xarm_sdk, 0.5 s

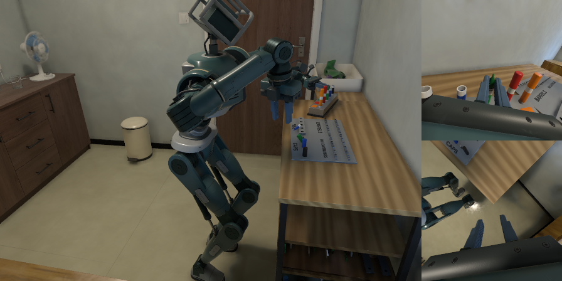R 369 -335 1112, 8 15 -99, 91 -42 1, 36. L 484 598 926, 86 -50 -10, -50 -86 0, 12. Base. Camera 488 -1220 1486, -33 83 -45, 93 35 -5
right.set_servo_cartesian([368.9, -335.3, 1111.9, 179.7, -9.9, 65.3])
right.set_gripper_position(280)
left.set_servo_cartesian([483.9, 597.5, 926.1, -178.1, -84.1, -32.1])
left.set_gripper_position(94)
base.move(0.0, 0.0, 0.0)

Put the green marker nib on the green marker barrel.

left.set_servo_cartesian([484.0, 597.6, 925.7, -178.2, -84.1, -31.9])
left.set_gripper_position(194)
